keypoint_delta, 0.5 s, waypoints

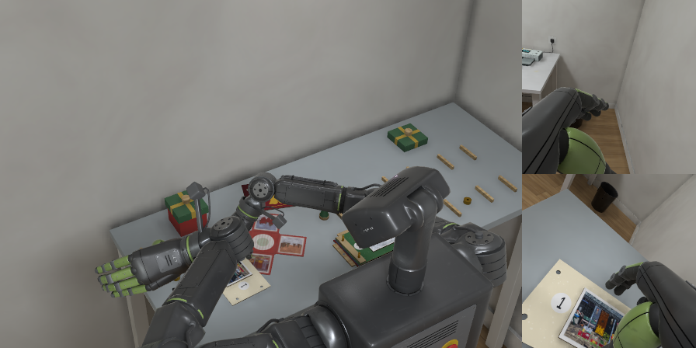R -80 1408 1326, 0 100 1, -84 0 -55, 82, tips 15 -2 125, 23 95 125, 6 95 125, -10 40 66, -21 40 60. L -255 1036 980, -60 62 50, 73 17 67, 96, tips 15 12 123, 21 -106 124, 4 -106 125, -13 -107 122, -28 -104 102. Base. Camera 2250, 0 64 77, 100 0 0

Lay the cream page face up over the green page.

R502524501502501501494499496t500500500i500499501m500500500r499500500l499500500 L500500500500500500500500500 B500500500
